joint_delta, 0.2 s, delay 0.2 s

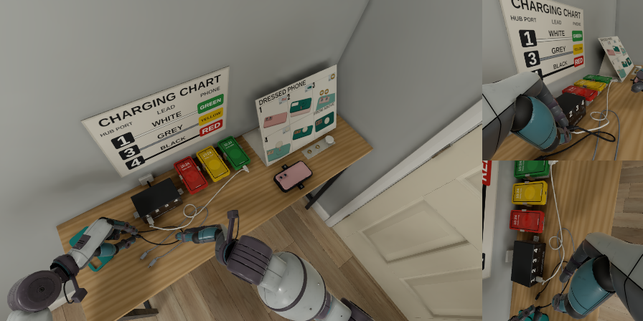R joints 31 11 -24 119 16 -93 145, 680 -14 177, 61 71 -36, 15 -54 -83, 12, tips 22 35 153, 23 81 155, 8 54 93. L joints 55 37 -42 79 98 -50 -22, 784 127 120, -7 -55 -83, -77 56 -31, 0, tips 21 -45 153, 25 -69 155, 9 -56 79. Torso joints 549. Base. Camera 476 12 926, 38 -35 -86, -56 -83 9

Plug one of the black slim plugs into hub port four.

R492478495479496516508501t500500500i500500501m500500500 L467450565469615438300501t502489497i502511496m500500500 B500500500
